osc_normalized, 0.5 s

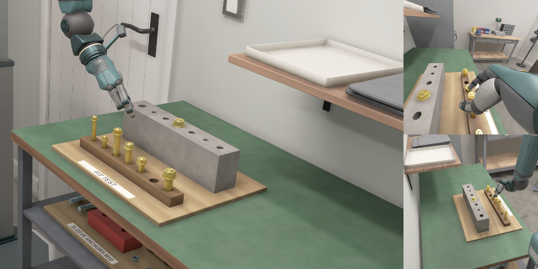R 643 63 156, 32 46 -83, 83 -55 1, 21, tips 15 22 124, 15 72 125, 7 44 74. Base. Camera 1711 -802 657, -64 67 -37, 69 72 11

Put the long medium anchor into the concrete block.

[-0.055, -0.138, -0.170, -0.003, 0.009, -0.058, 0.55, 0.000, 0.000, 0.000, 0.000, 0.000, 0.000, 0.000, 0.000, 0.000, 0.000, 0.000, 0.000]
